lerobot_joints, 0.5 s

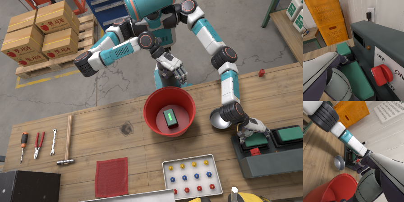R joints 116 31 -79 121 -105 71 -150, 462 49 262, 38 -7 -92, 47 87 13, 76, tips 15 2 122, 21 93 122, 4 93 123, -13 94 120, -28 93 103. L joints 80 23 -50 50 14 -91 110, 776 343 83, 44 -2 -90, -1 -100 1, 93, tips 15 7 123, 21 -104 119, 4 -103 123, -13 -107 118, -28 -99 100. Torso joints 316. Camera 925 39 1001, -44 -14 -89, 12 97 -22
{"right_j1.pos": 116.0, "right_j2.pos": 31.4, "right_j3.pos": -78.7, "right_j4.pos": 121.2, "right_j5.pos": -104.9, "right_j6.pos": 71.0, "right_j7.pos": -150.4, "right_grip.pos": 82, "right_thumb_x.pos": 15.2, "right_thumb_y.pos": 1.9, "right_thumb_z.pos": 121.8, "right_index_x.pos": 21.2, "right_index_y.pos": 92.7, "right_index_z.pos": 121.9, "right_middle_x.pos": 3.7, "right_middle_y.pos": 93.3, "right_middle_z.pos": 122.7, "right_ring_x.pos": -13.0, "right_ring_y.pos": 93.8, "right_ring_z.pos": 119.6, "right_little_x.pos": -28.1, "right_little_y.pos": 93.3, "right_little_z.pos": 102.6, "left_j1.pos": 80.1, "left_j2.pos": 23.2, "left_j3.pos": -49.8, "left_j4.pos": 50.4, "left_j5.pos": 14.0, "left_j6.pos": -90.8, "left_j7.pos": 110.0, "left_grip.pos": 100, "left_thumb_x.pos": 15.0, "left_thumb_y.pos": 7.1, "left_thumb_z.pos": 122.8, "left_index_x.pos": 20.8, "left_index_y.pos": -103.9, "left_index_z.pos": 118.6, "left_middle_x.pos": 3.9, "left_middle_y.pos": -102.7, "left_middle_z.pos": 122.5, "left_ring_x.pos": -12.7, "left_ring_y.pos": -107.3, "left_ring_z.pos": 118.3, "left_little_x.pos": -28.2, "left_little_y.pos": -98.7, "left_little_z.pos": 100.0, "t1.pos": 315.9}

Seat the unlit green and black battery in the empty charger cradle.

{"right_j1.pos": 115.9, "right_j2.pos": 31.5, "right_j3.pos": -78.8, "right_j4.pos": 121.2, "right_j5.pos": -104.9, "right_j6.pos": 71.0, "right_j7.pos": -150.4, "right_grip.pos": 82, "right_thumb_x.pos": 15.4, "right_thumb_y.pos": 2.1, "right_thumb_z.pos": 122.2, "right_index_x.pos": 21.3, "right_index_y.pos": 93.4, "right_index_z.pos": 122.2, "right_middle_x.pos": 3.8, "right_middle_y.pos": 93.9, "right_middle_z.pos": 122.6, "right_ring_x.pos": -13.0, "right_ring_y.pos": 94.0, "right_ring_z.pos": 119.5, "right_little_x.pos": -28.1, "right_little_y.pos": 93.4, "right_little_z.pos": 102.5, "left_j1.pos": 79.1, "left_j2.pos": 23.1, "left_j3.pos": -49.7, "left_j4.pos": 50.3, "left_j5.pos": 13.6, "left_j6.pos": -90.0, "left_j7.pos": 110.5, "left_grip.pos": 87, "left_thumb_x.pos": 15.8, "left_thumb_y.pos": -34.2, "left_thumb_z.pos": 120.3, "left_index_x.pos": 19.3, "left_index_y.pos": -81.8, "left_index_z.pos": 122.6, "left_middle_x.pos": 4.1, "left_middle_y.pos": -94.5, "left_middle_z.pos": 123.4, "left_ring_x.pos": -10.8, "left_ring_y.pos": -100.6, "left_ring_z.pos": 120.5, "left_little_x.pos": -28.2, "left_little_y.pos": -98.7, "left_little_z.pos": 100.1, "t1.pos": 316.0}
